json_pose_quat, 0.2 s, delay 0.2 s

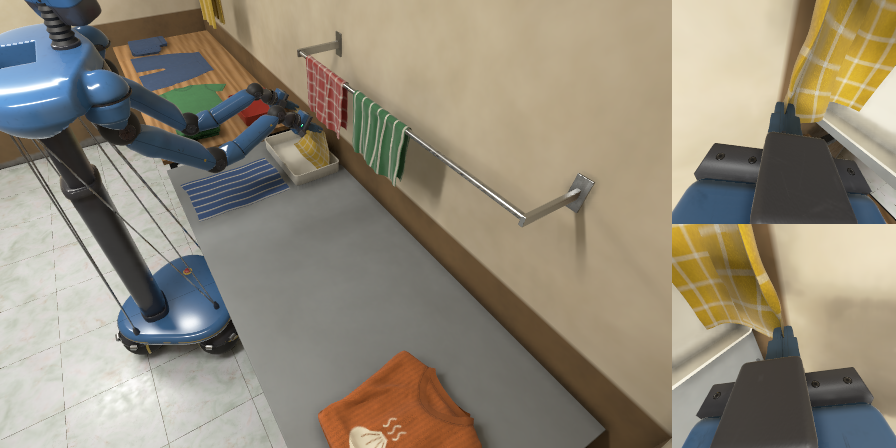R 821 -58 226, 84 0 -55, 55 0 84, 3. L 821 182 225, 83 0 -55, -55 0 -83, 3. Base. Camera 129 -1434 1133, 35 62 -70, 87 -50 -1
{"right": {"position": [0.821, -0.058, 0.226], "rotation": [0.337, 0.621, 0.623, 0.336], "gripper": 0.003}, "left": {"position": [0.821, 0.182, 0.225], "rotation": [0.335, -0.623, 0.622, -0.335], "gripper": 0.003}, "base": [0.000, 0.000, 0.000]}

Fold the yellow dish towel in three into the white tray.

{"right": {"position": [0.820, -0.058, 0.226], "gripper": 0.005}, "left": {"position": [0.819, 0.182, 0.226], "rotation": [0.336, -0.622, 0.623, -0.335], "gripper": 0.000}}
